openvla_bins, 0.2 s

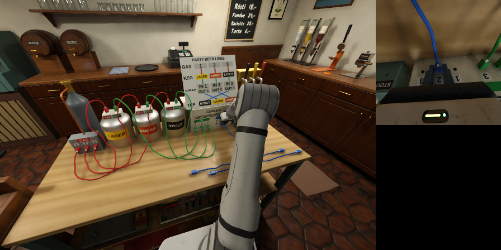R 247 -13 921, -13 42 90, -96 16 -22, 21. Base. Camera 1396, 0 -80 -60

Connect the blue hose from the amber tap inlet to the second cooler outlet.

128 128 128 128 128 128 62 128 128 128
